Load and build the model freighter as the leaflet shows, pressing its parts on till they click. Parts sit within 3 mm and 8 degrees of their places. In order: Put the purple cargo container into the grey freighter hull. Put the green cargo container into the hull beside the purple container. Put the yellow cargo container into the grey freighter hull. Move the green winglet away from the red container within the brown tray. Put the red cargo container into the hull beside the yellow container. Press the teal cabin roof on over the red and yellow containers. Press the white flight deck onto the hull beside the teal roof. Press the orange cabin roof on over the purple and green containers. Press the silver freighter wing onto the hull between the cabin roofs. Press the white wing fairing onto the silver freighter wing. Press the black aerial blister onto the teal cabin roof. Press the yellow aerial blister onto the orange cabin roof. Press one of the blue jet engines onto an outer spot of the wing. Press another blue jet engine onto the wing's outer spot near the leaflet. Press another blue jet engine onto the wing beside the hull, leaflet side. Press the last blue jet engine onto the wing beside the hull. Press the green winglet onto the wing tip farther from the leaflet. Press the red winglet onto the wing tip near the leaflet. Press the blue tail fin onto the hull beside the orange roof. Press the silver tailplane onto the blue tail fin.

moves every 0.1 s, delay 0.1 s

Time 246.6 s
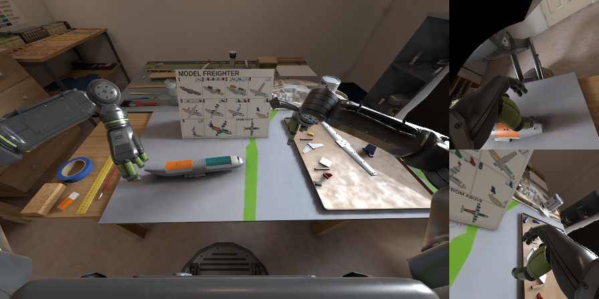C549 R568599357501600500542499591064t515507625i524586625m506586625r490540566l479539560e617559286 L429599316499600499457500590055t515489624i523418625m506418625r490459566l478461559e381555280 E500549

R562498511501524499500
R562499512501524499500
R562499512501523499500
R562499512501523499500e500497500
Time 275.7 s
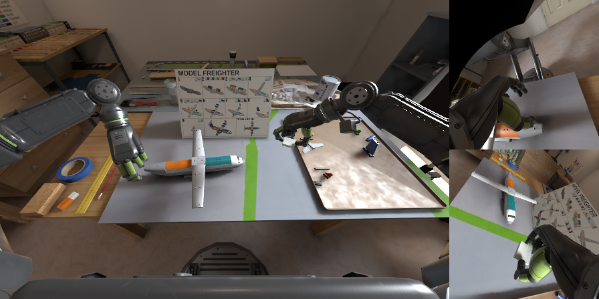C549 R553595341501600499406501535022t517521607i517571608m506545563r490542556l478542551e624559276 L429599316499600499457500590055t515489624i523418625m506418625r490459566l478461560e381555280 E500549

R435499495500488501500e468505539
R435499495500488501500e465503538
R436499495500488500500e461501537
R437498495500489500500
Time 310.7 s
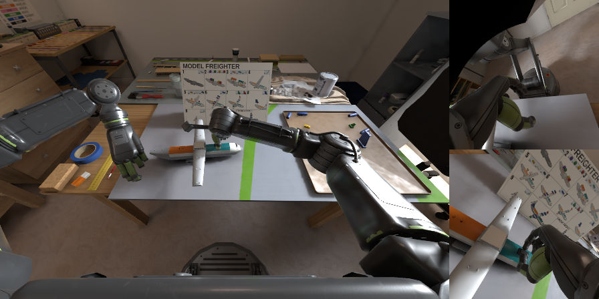C549 R494614355499600498496502600003t518533607i519558608m506545563r489542556l478542551e569574311 L429599316499600499457500590055t515489624i523418625m506418625r490459566l478461560e381555280 E500549

R501501499
R501501499
hold
R500500499
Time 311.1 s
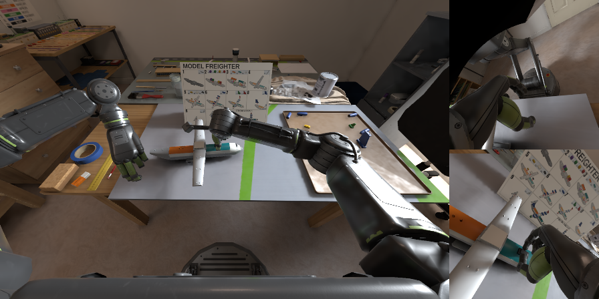C549 R494614355499600498496502600003t518533606i519558608m506545563r490542556l478542551e570574311 L429599316499600499457500590055t515489624i523418625m506418625r490459566l478461560e381555280 E500549

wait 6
Rt501503498i500496498
Rt501500500i500499500
Rt500498500i500502500
Rt500495500i500505500
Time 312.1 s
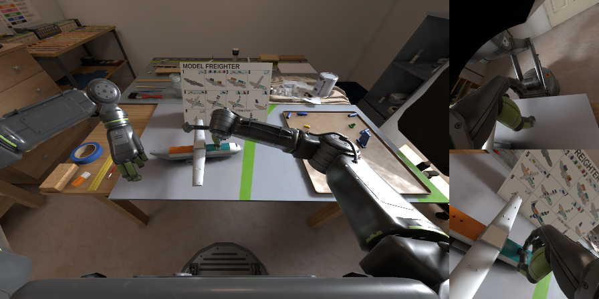C549 R494614355499600498496502600003t518533607i519558609m506545563r490542556l478542551e569574311 L429599316499600499457500590055t515489624i523418625m506418625r490459566l478461560e381555280 E500549

Rt499493500i499508500m500499503r500499502l500499501
Rt500497500m500499507r501497503l501498505
Ri499503499m500498507r500499506l500499503
Rt500502500m500500506r500499504l501499505
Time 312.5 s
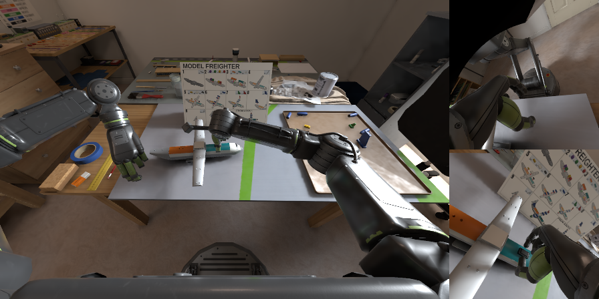C549 R493614355499600498496502600012t518527606i518565608m507544568r490540559l478540554e569575311 L429599316499600499457500590055t515489624i523418625m506418625r490459566l478461560e381555280 E500549

R501497499m500500505l501499504
R501493499501499500500i500499500r500500502
R501492498501498500500r500500502
R501494498501497500500r500500502l500500501
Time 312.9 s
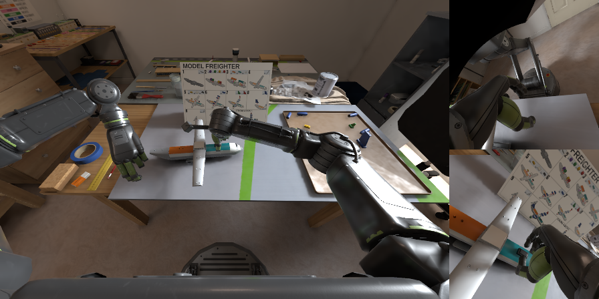C549 R493613355499600499495501600010t518529606i518565608m507543574r490540563l479539558e570574311 L429599316499600499457500590055t515489624i523418625m506418625r490459566l478461560e381555280 E500549

R501496498501496499500r500500502l500500501
R501497499502496499500r500500502
R501497499501497500500
R501498499
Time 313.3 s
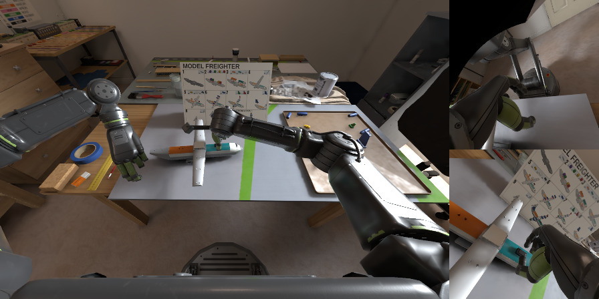C549 R494612355500600501489499599010t518529606i518565608m507543574r490540565l478539559e571573311 L429599316499600499457500590055t515489624i523418625m506418625r490459566l478461560e381555280 E500549

hold
Rt500505500i500495500
hold
Ri501495500
Ri501495500
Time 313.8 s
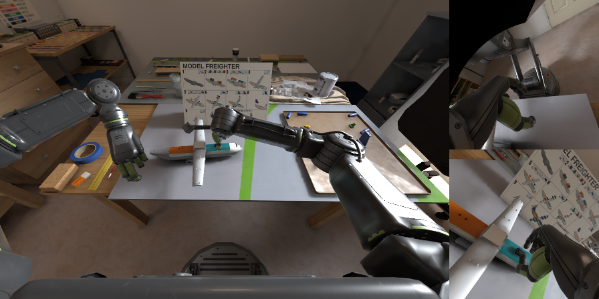C549 R494611355500600500489500599005t518533606i518561608m507543574r490540566l478539559e571573311 L429599316499600499457500590055t515489624i523418625m506418625r490459566l478461560e381555280 E500549

Rt500501500i501495500
Rt500502500i500495500
Rt500503500i500495500
Rt500503500i500495500
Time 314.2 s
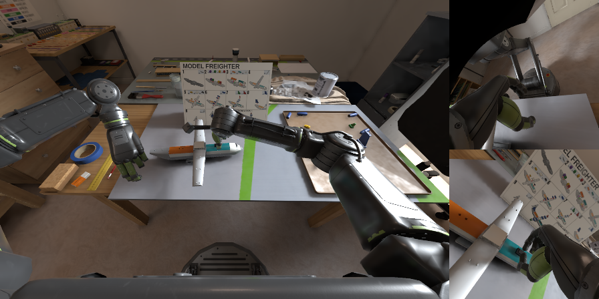C549 R494611355500600500489500599000t518535607i519555608m507543574r490540566l478539559e571573311 L429599316499600499457500590055t515489624i523418625m506418625r490459566l478461560e381555280 E500549

Rt500503500
Rt500503500
Rt500504500
R501501499t500505499
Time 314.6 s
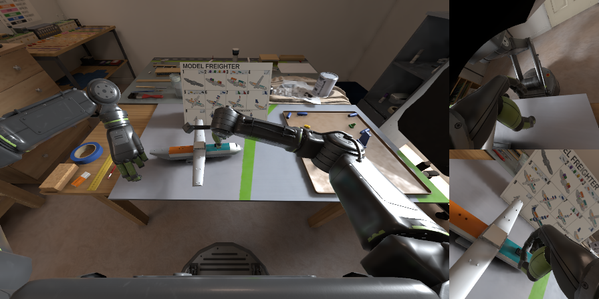C549 R494611355500600500489500599000t518539607i519551608m507543574r490540566l478539559e571573311 L429599316499600499457500590055t515489624i523418625m506418625r490459566l478461560e381555280 E500549

R501503499t500502498i500498498
R501504499t501502498i501497498m500500498r500501498l501500498
R501503499m500500497r500500497
R501504499t500502499m500500497r500500497l500500497
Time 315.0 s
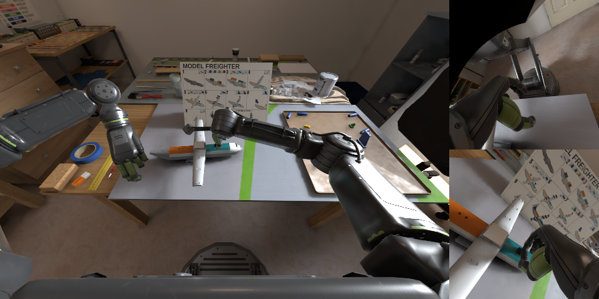C549 R494613355500600500489500599000t518540606i519551608m507543573r490540564l479539558e571574310 L429599316499600499457500590055t515489624i523418625m506418625r490459566l478461560e381555280 E500549

R501506499t500502499m500500497r500500497
R501509498t500504498i500496498r500501498
R501511498t501507497i501494497m500500498r500501498l500501498
R501514498t501509496i501492496m500500497r500501498l501501498
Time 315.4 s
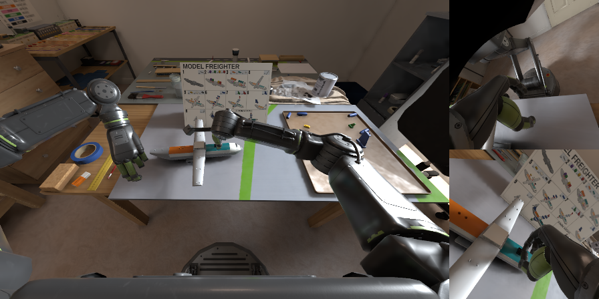C549 R493613355499600501489499599000t517540605i519551606m507543569r490541561l478539556e571575311 L429599316499600499457500590055t515489624i523418625m506418625r490459566l478461560e381555280 E500549

R501515498i501492496m500500497r500501497l501501498
R501515498i500492497m500500497l500501498
R501514498m500500497r500501497l500501498
R501510498m500501498l500501498
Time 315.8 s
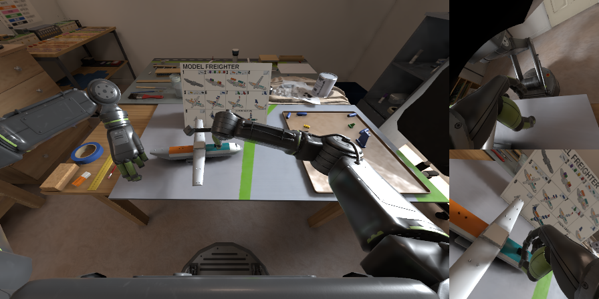C549 R493614356498600502489498599000t517540604i521550605m507544565r490542558l478541553e571575311 L429599316499600499457500590055t515489624i523418625m506418625r490459566l478461560e381555281 E500549

R502504498
R502497499t501505499i500496499m500500502r500500501l501499501
R502490499t501498500i499505500m500500506r500497503l501498503
R502483499t501493501i498511501m499501507r500499505l501498506e500489503
